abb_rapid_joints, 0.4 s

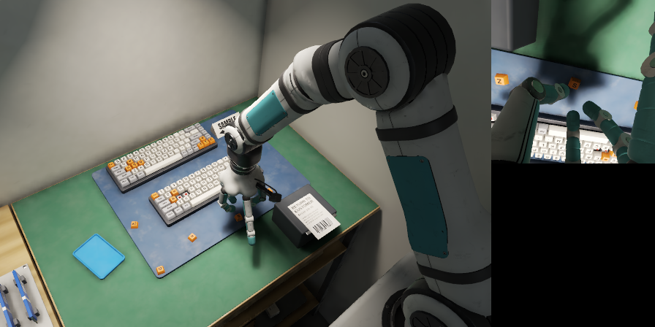R joints 1 33 115 0 32 -48, 535 -9 70, 0 0 -100, 69 73 0, 26, tips 0 -21 146, 113 -37 129, 12 17 147, -12 17 146, -113 -37 129. Torso joints 764. Base. Camera 107 382 895, 48 -45 -75, -63 -77 5
MoveAbsJ [1.2,33.2,114.9,0.2,31.6,-47.8], vmax, fine, tool0;
g_MoveTo 26.2;
Set_thumb [0.0,-21.4,146.4];
Set_index [112.7,-36.7,129.2];
Set_middle [12.1,17.2,146.8];
Set_ring [-12.3,16.9,146.4];
Set_little [-112.8,-36.8,129.2];
Set_torso [763.5];
Set_base [0.0,0.0,0.0];

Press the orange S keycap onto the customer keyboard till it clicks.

MoveAbsJ [1.1,39.4,113.5,0.1,26.9,-48.7], vmax, fine, tool0;
Set_index [112.2,-36.3,129.4];
Set_middle [12.5,17.7,146.8];
Set_ring [-12.1,16.9,146.5];
Set_little [-113.0,-36.9,129.2];
Set_base [0.1,0.0,0.0];
